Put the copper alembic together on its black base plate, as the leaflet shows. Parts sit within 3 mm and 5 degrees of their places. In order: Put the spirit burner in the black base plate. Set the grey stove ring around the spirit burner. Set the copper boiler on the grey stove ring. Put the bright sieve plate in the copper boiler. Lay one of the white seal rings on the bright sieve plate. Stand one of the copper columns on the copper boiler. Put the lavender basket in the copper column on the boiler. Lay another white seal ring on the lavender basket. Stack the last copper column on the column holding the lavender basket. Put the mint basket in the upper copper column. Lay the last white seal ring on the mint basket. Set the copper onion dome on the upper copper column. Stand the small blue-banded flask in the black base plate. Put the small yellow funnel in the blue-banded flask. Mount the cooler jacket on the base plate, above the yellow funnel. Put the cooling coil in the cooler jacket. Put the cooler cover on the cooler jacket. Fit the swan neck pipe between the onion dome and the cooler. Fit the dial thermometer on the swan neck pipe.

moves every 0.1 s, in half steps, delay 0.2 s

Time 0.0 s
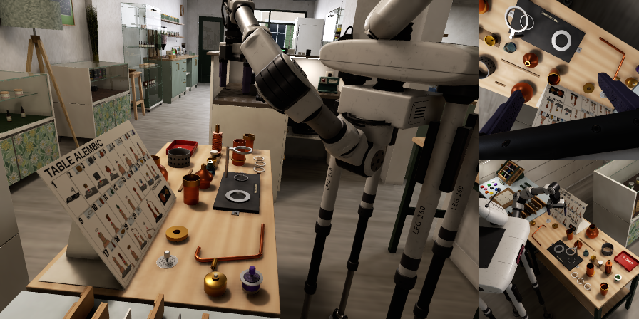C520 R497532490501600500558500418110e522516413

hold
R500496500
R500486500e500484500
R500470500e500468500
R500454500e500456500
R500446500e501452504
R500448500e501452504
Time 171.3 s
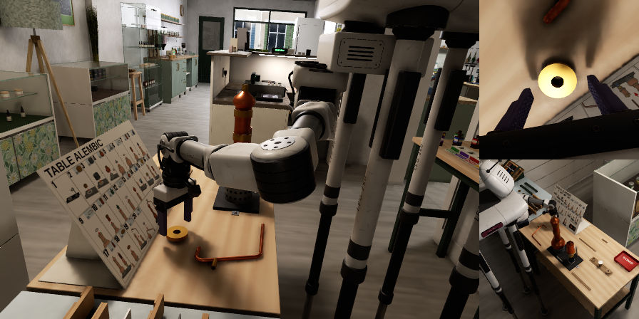C520 R464621433500600499443499418080e518545363

hold
R500504500
hold
R500500500500500500474
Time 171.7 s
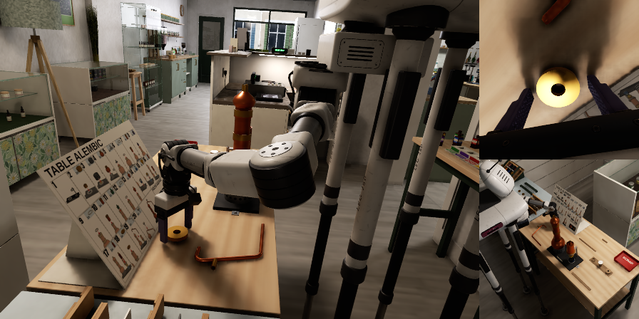C520 R464625432500600499443499418080e518546363

hold
hold
hold
hold
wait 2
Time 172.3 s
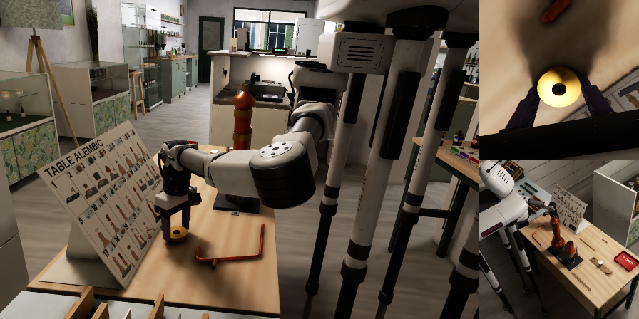C520 R464625432500600499443499418059e518546363

R500500500500500500493
R500500500500500500504
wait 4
R500480500
R500454500
R500420500e507464493
R500400500e509456491
R500386500
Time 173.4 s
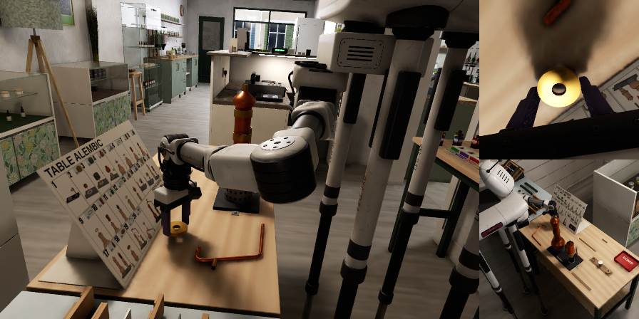C520 R464616432500600499443499418059e519542362

R503384500
R500382500
R501384502
R500386507
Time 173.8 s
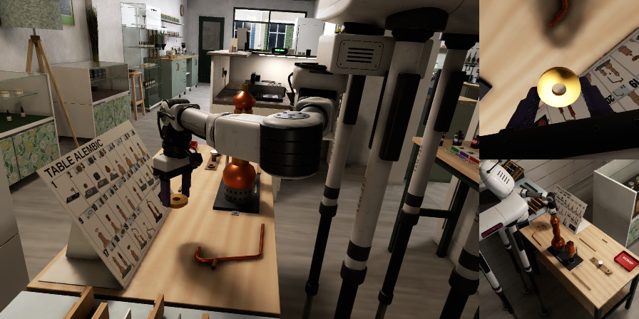C520 R464593433500600499443499418059e520530361

R503388515500498500500
R505394534500494500500
R508402551500492500500
R510420575502490499500
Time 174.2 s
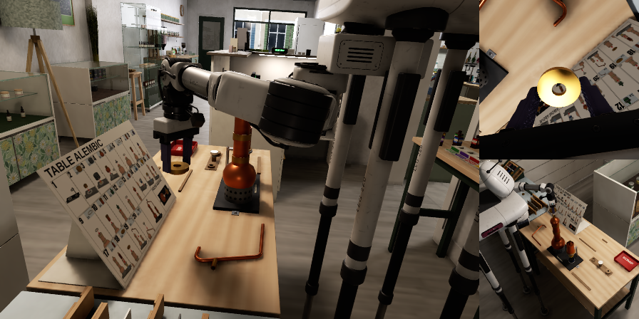C520 R464570436499600499444499417059e519518363

R513436592502488499500
R515458605502486499500
R517474611500486500500
R519486615500484500500
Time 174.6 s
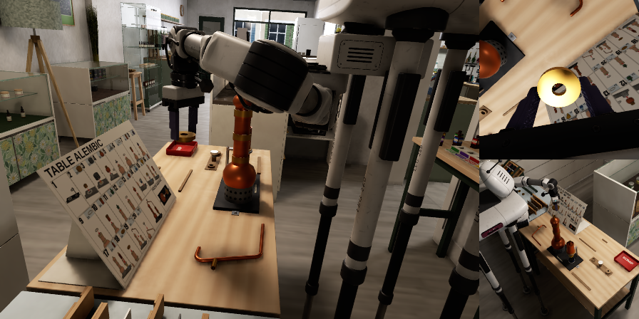C520 R467557453500600499451499413059e507507372

R524490614500484500500e414474575
R530492612502484499500e413490578
R536492610503484500500e414504582
R542492608503484500500e421504589
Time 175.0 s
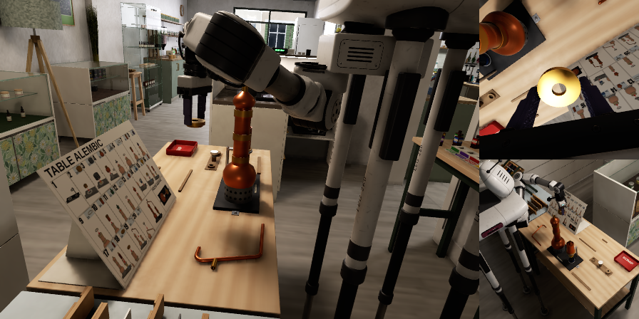C520 R472554476500600499461499408059e490501387

R548492606502484499500e433492595
R554492602502484499500e437500600
R561492597500482500500e445498604
R567490595500484500500e447508610
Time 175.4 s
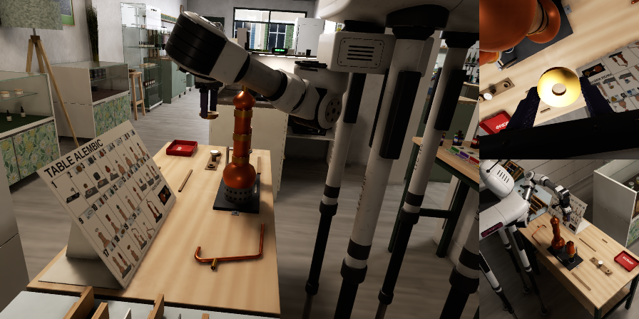C520 R482553497500600499471499404059e476500407

R570492593502484499500e462496614
R573492590502484499500e467502615
R574494588502484499500e476502616
R570510583502486499500e485500612
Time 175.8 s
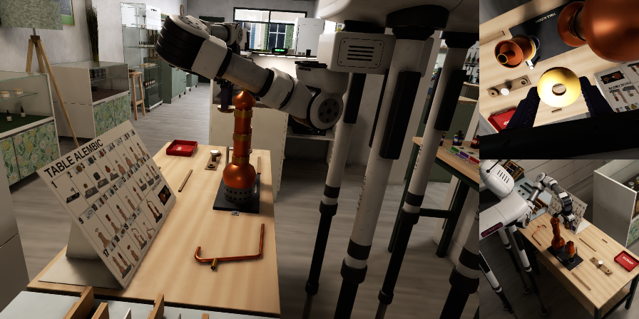C520 R496551515500600499483499402059e468500429

R560530573500488500500e489512600
R539544546501492502500e485538571
R518546521503496500500e485544533
R504530505502498499500e491526509
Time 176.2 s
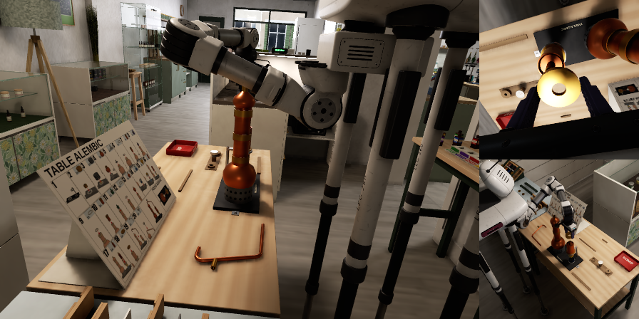C520 R508556529500600499491499400059e465503450

hold
R500500500
hold
hold
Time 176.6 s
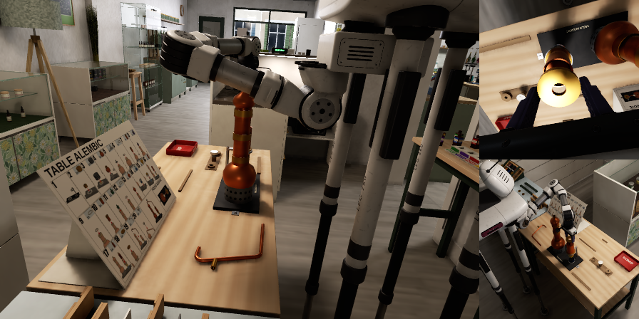C520 R509560530500600499492499400059e464506451

R503506498
R509512499
R507518500
R504522499
R500530500
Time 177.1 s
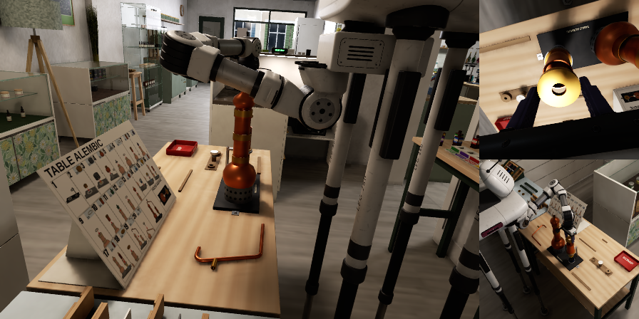C520 R510561530500600499492499400059e464507452

R498536501
R497536500
R498528501500500500517
R500516500
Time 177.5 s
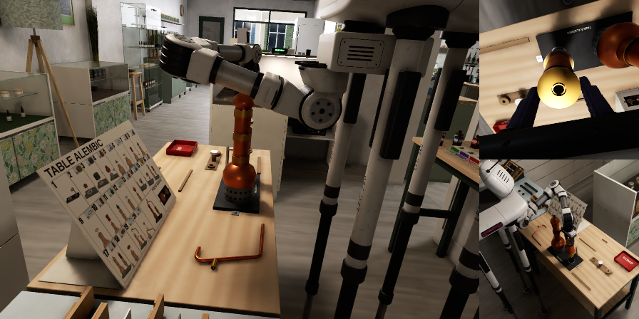C520 R509568530500600499492499400059e463510452

hold
R500502500
hold
hold
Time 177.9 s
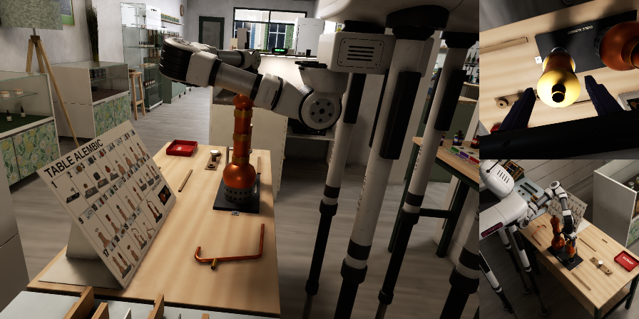C520 R509570530500600499492499400076e462511452

R500476500
R499450498
R494418495500494500500
R484402485498486501460
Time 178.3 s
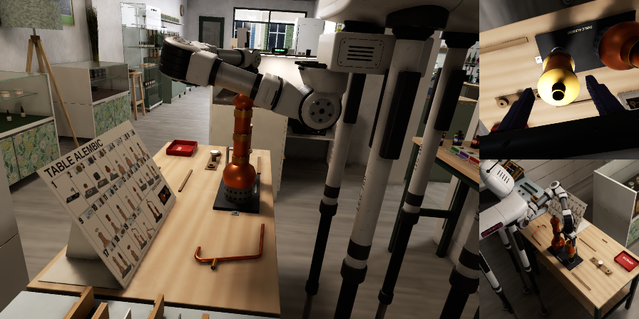C520 R509566530500600499492499400076e463509452

R461410464498468504460
R440436442495450506460
R423474425492438506466
R418504418492432506500
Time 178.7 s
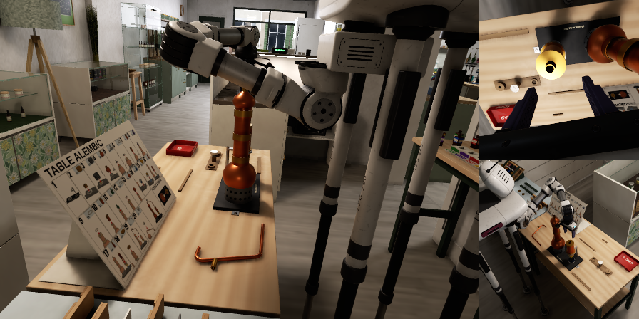C520 R503549523498600498512498401052e466500442

R414524416493430507500
R417530417493428507500
R419530416493428507500
R422530416492430506500
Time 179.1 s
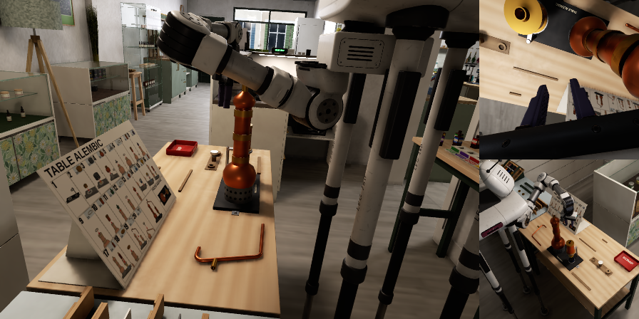C520 R486552507496600491557495418032e470498423

R429530416490430507500
R439530416492430506500e524512438
R452530416492430506500e520528439
R462530414492430503500e524524441
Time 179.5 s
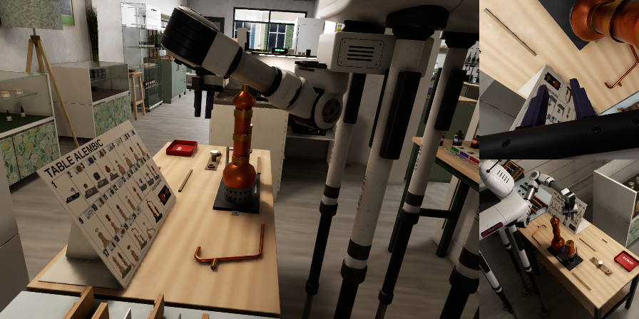C520 R470559488498599484592495460032e476498409

R474530413491428501500e533506444
R485530412491428501500
R498530412490430500500
R508530413492430499500
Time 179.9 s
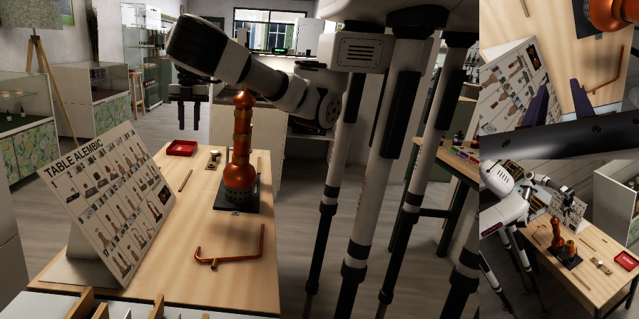C520 R465564473506598479600495503032e482501397

R520530411493430497500
R531530410492430496500
R544530411491430494500
R553530412493430493500e578520431
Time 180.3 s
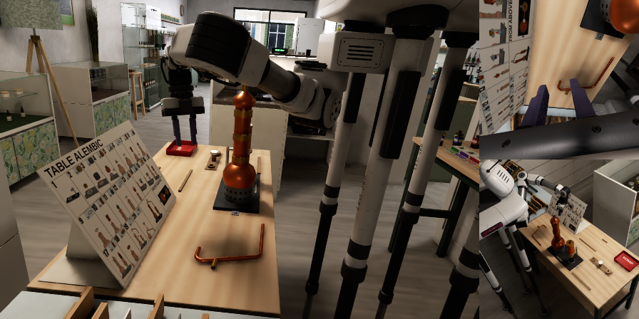C520 R468570455517596479586495550032e493501384

R561530411494430495500e591538424
R569530411495430494500e606532428
R571530411494430492500e617514440
R571534414494430492500
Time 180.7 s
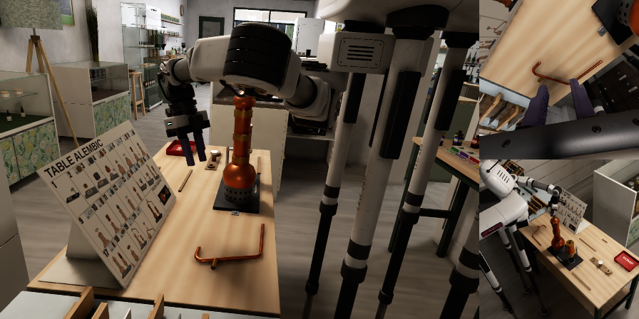C520 R481577435531594488547495588032e511505370

R569546418494432492500
R562558423494436492500
R555576433495446494500
R543590444496456495500
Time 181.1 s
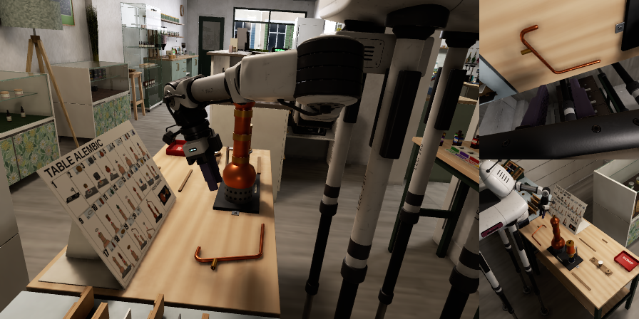C520 R495587419539592501502498600032e535508361

R531604460498468497500
R518606474498480497500
R509590489497490500500
R502566496
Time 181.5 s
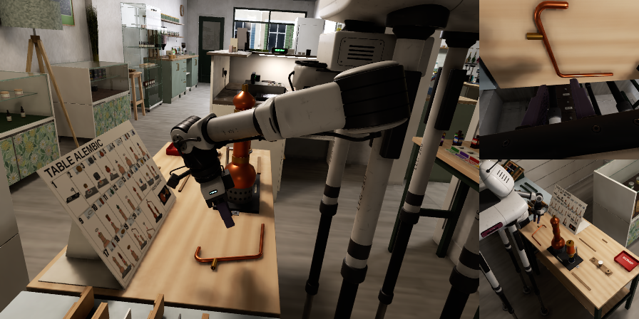C520 R500605411541591508482499598032e545517358

R499534498
hold
R500500500500500500500
hold
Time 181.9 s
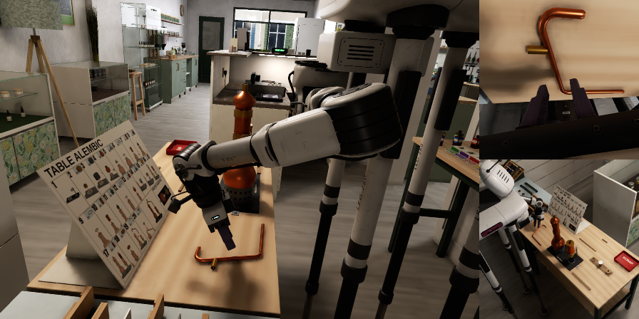C520 R501614411540591508481500598032e543521357

hold
R500512497
R502528496
R504540495e497530500
R503544498
R502540499
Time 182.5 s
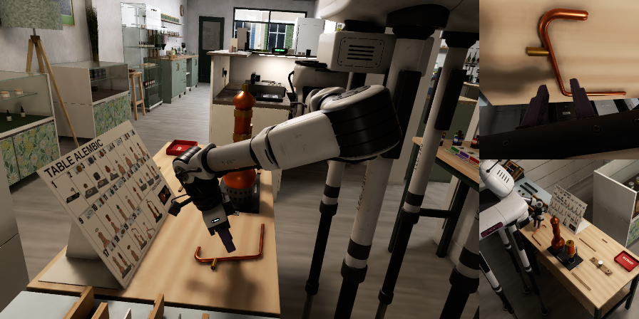C520 R501617410541591508481500598032e542524357

R499530498
R500518500
hold
hold
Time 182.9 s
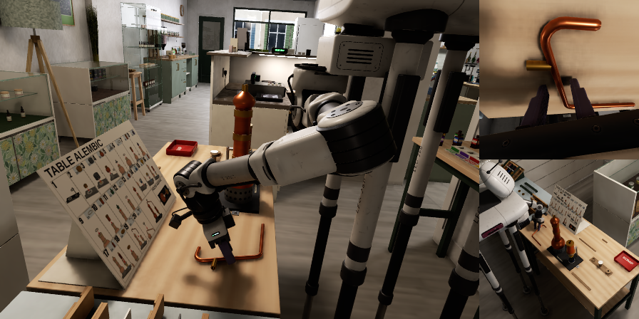C520 R501625410540591508481500598032e541529357

R500498500500500500468
R500500500
hold
hold
hold
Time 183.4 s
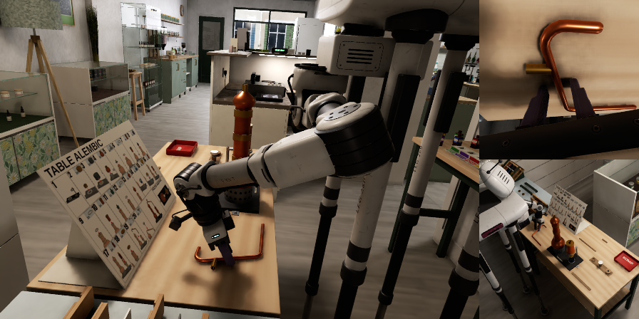C520 R501625410541591508481500598026e541529357

hold
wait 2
R500478500
R494456502503504500500
R471442514511516505500
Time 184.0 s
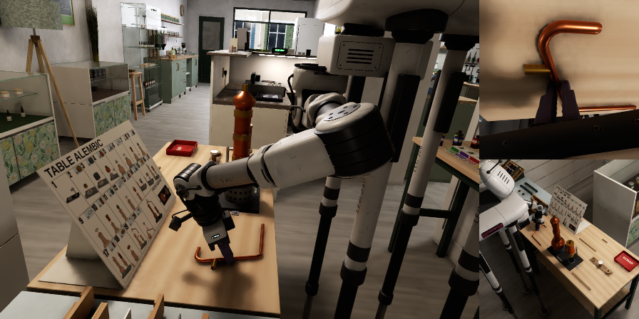C520 R501625410541591508481500598009e542528357

R444442528519528506500
R425452540524538510500e454512504
R420464543527542510500
R423470546530542510500
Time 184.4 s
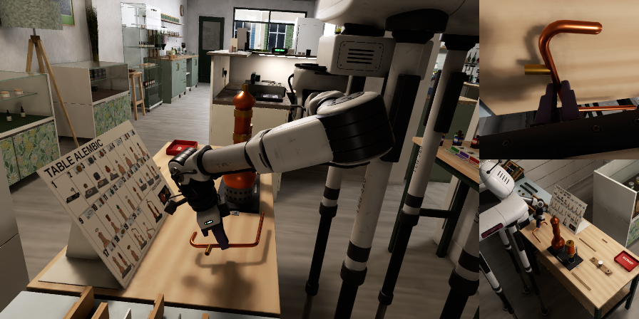C520 R494614414539592510494491599009e537525358

R426470549530540510500
R430468553531540512500
R435468557531540512500
R442466557532540514500
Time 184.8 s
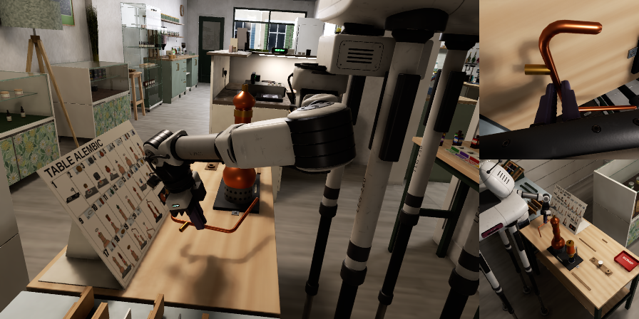C520 R479607423536591518523472593009e526531360

R446466559532540514500
R451462558532540514500
R455462560531540512500
R462460560532538514500
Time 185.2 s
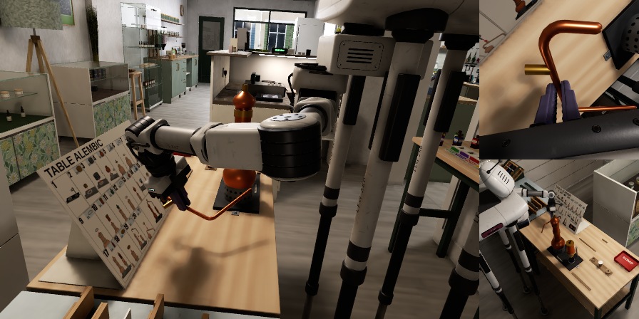C520 R467601435535589528551456574009e516536363

R466460562532538514500
R470458561533536515500
R473458562533538515500
R479456560535536514500
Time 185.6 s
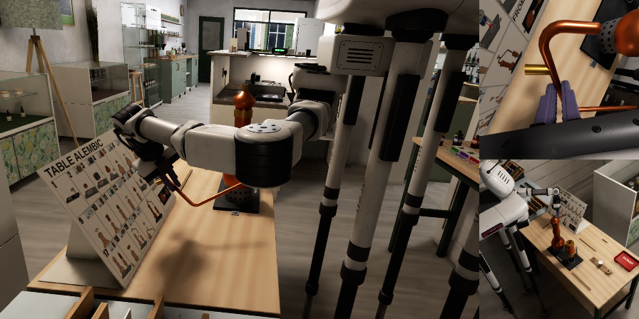C520 R460593448536585538572448547009e507541367

R485454561533538515500
R489454560533536515500
R492454560533536515500
R495452558535536517500
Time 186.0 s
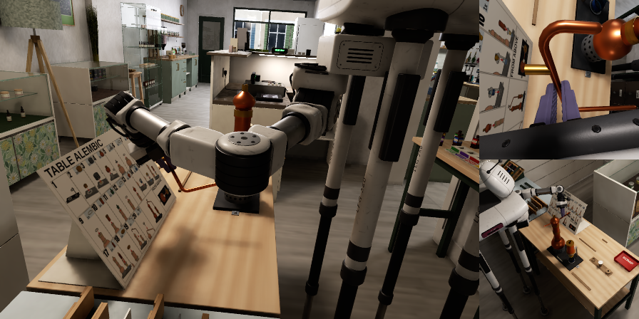C520 R456584460539579548585450513009e500547372

R500452557535536517500
R504450556535534517500
R506454552533532515500
R505470534523522511500
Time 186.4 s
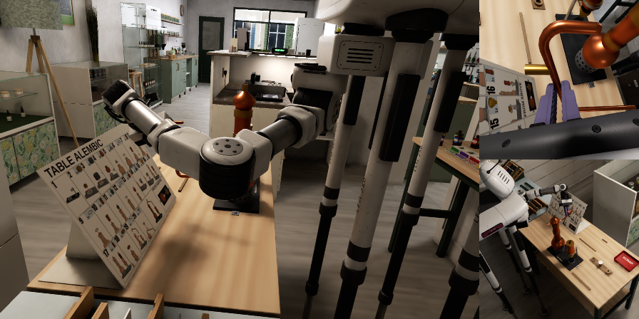C520 R455574471544571555590460480009e494552378

R504488512
hold
hold
hold
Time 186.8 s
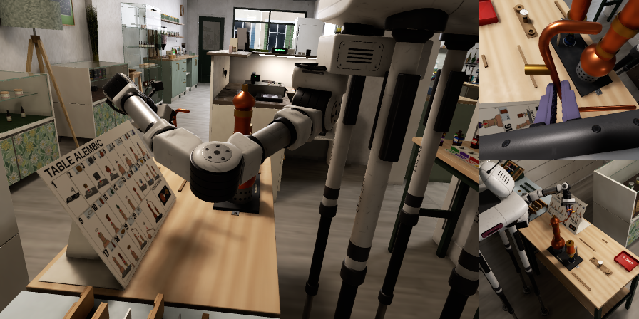C520 R456569477547566559588470464009e491554381

R506480522514512505500
R513460542527526513500
R519450553535534517500
R521448549537534517500
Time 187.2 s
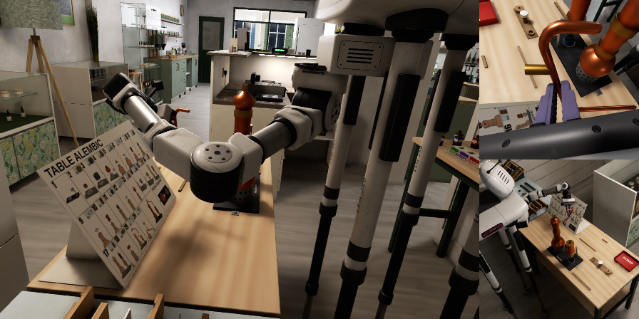C520 R457566480548564560587474458009e489556383

R526448546537534517500
R530448545537532517500
R535448544537532517500
R536448543539532516500
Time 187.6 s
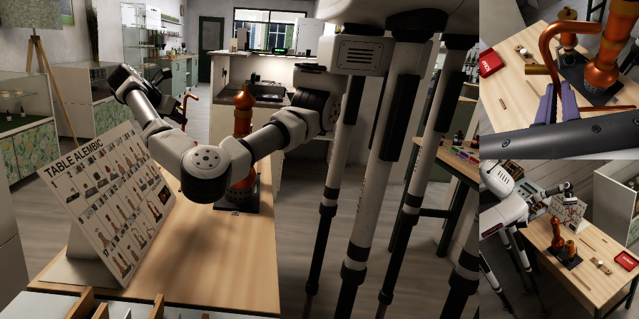C520 R463555490556553563574501433009e484560390

R538448539539532516500
R541448537538532515500
R545448534538532515500
R546448533539532513500
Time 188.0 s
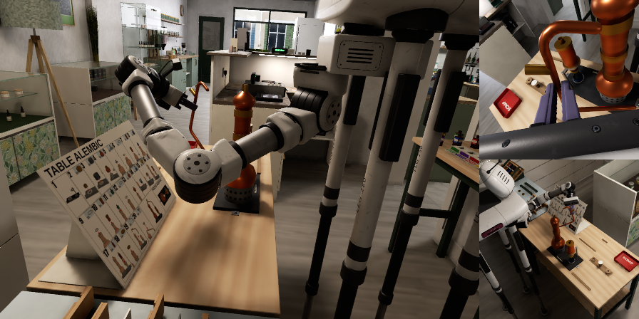C520 R469546498564544563559525423009e479565399

R550448531541530515500
R553450528541530515500
R555450524541530512500
R555450524540532511500
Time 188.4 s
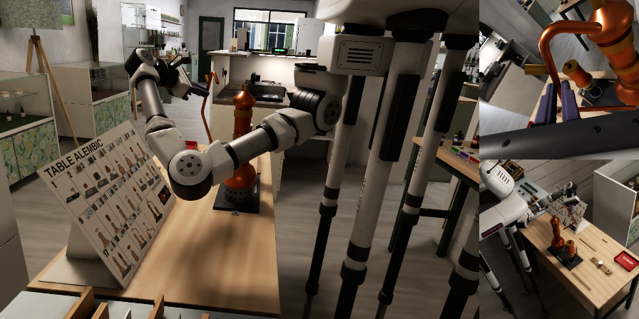C520 R479535504573535559538551423009e475568408

R555450522541530509500
R559450519541530509500
R561452515543530508500
R562452514543530508500
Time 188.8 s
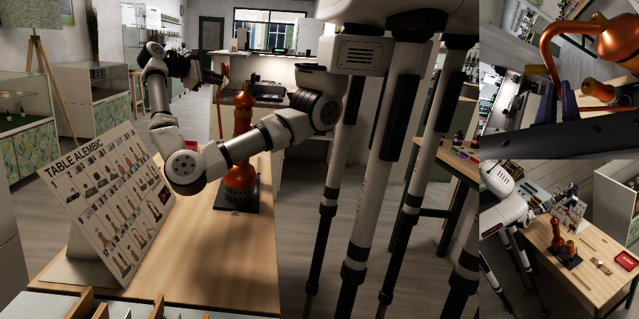C520 R490525508583525551518574435009e472572419

R561456513542530507500e487506557
R557462510539528506500
R544486505529520506500
R528510504520512503500
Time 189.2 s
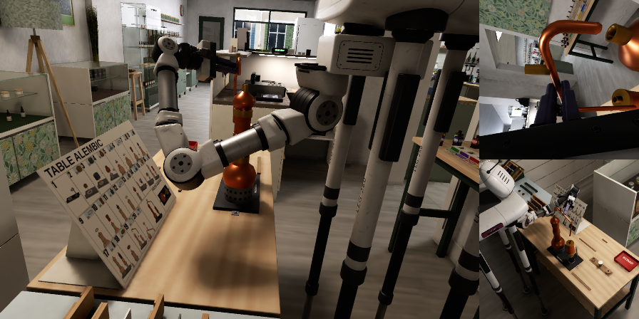C520 R502516511591516538502590458009e470573431

R511518502
hold
hold
R500500500500502500500
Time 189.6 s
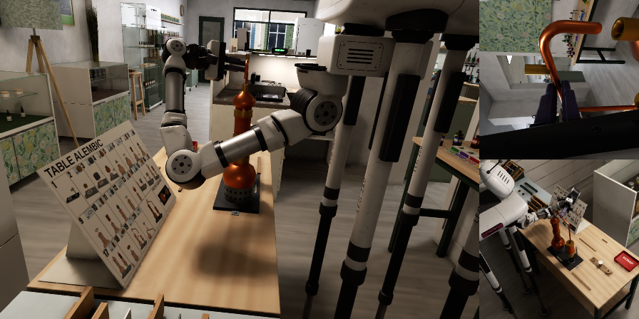C520 R507517512593513533498595469009e471577434

hold
hold
R500502500
R502504499502502499500
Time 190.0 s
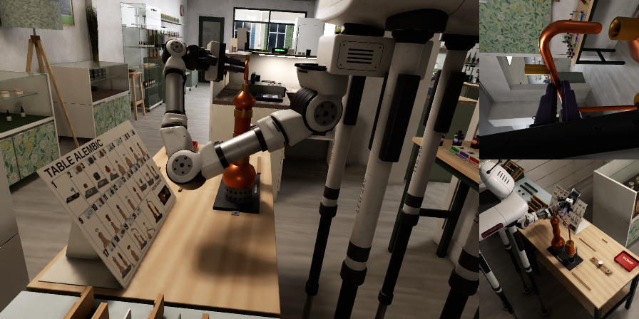C520 R507517512594513532497595469009e471577434

R502506499
R503504500502504499500
hold
hold
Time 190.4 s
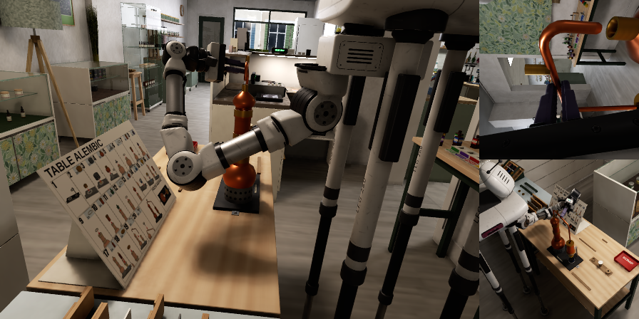C520 R508518512594513531497595470009e471578435

R500500500
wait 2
R500506500
R502514499
R502518499
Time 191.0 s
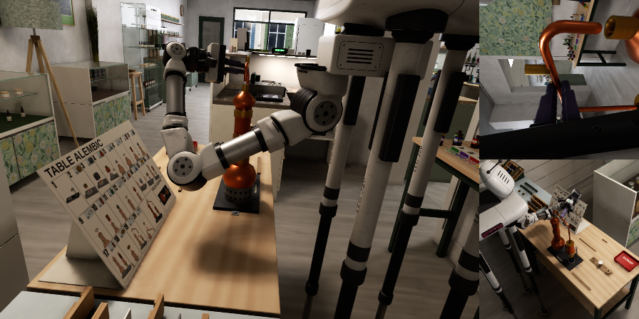C520 R508519512594512530497595470009e471578435

R500518500
R498518501
R500520500
R500520500
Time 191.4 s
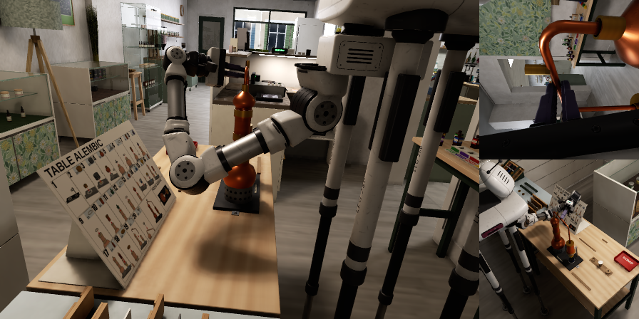C520 R508522512594512530497595470009e473581435

R500518500
R500510500
hold
hold
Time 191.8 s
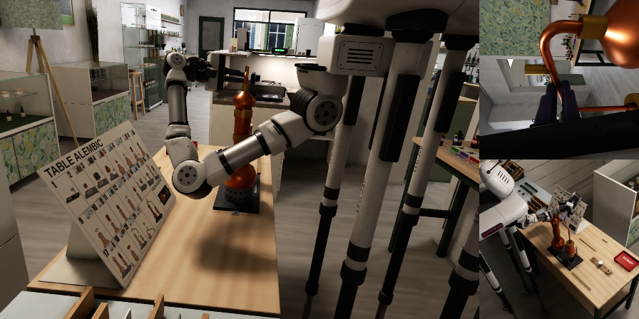C520 R508525511595512530498595470009e475584434

R500502500500500500521
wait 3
R500500500
hold
R490498497
